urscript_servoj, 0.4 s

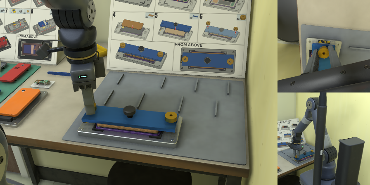R joints -13 31 107 0 41 67, 414 82 55, 0 0 -100, 80 59 0, 25. Torso joints 521. Base. Camera -53 -324 458, 73 43 -53, 47 -88 -6
servoj([-0.2274, 0.5449, 1.8742, -0.0040, 0.7204, 1.1659])
rq_move(197)
set_torso([0.521])
set_base([0.000, 0.000, 0.0000])

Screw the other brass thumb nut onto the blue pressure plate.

servoj([-0.2239, 0.5456, 1.8753, -0.0003, 0.7144, 2.0348])
rq_move(255)
